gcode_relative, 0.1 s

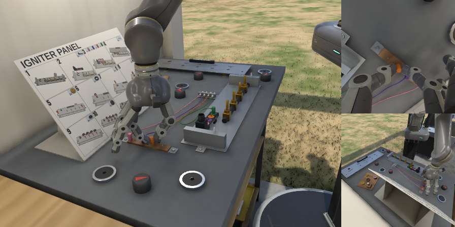R 649 161 34, 4 3 -100, 96 28 4, 5, tips 0 -14 175, 30 100 173, 0 14 178, -30 100 174. Base. Camera 538 795 428, 8 -89 -46, -100 -5 -8

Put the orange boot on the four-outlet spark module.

G91 G1 X-1.2 Y-0.9 Z10.2 A0.0 B0.0 C0.8 S0.0
